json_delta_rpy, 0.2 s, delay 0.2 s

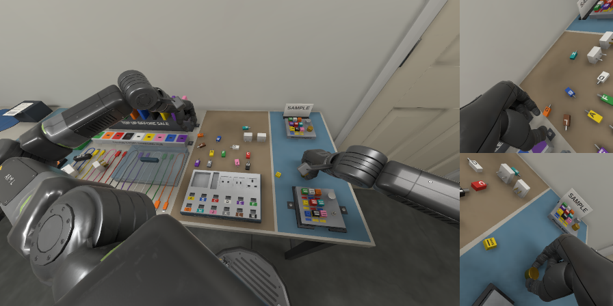R 480 36 18, 0 0 -100, 78 63 0, 7, tips 15 31 125, 15 63 126, 6 44 68, -9 40 60, -21 40 55. L 359 463 123, 0 0 -100, -98 -20 0, 10, tips 15 -29 124, 15 -65 125, 7 -43 74, -10 -40 66, -21 -39 60. Base. Head 37 46. Camera 112 51 499, 47 42 -78, 60 -80 -7

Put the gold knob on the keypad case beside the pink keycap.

{"right": {"position": {"x": -0.6, "y": -0.2, "z": 6.7}, "grip": 0.00}}
